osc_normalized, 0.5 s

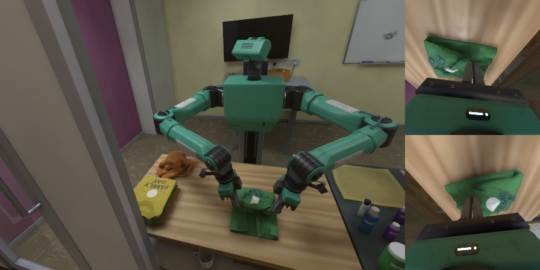R 668 -16 878, -1 31 -95, -100 0 1, 5. L 668 123 883, 0 -31 -95, 100 -1 0, 4. Base. Camera 1184 41 1458, -83 -28 -48, -28 96 -7

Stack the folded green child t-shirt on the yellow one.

[0.157, 0.004, -0.163, 0.000, 0.000, 0.000, 0.88, 0.163, 0.003, -0.160, 0.000, 0.000, 0.000, 0.88, 0.000, 0.000, 0.000]
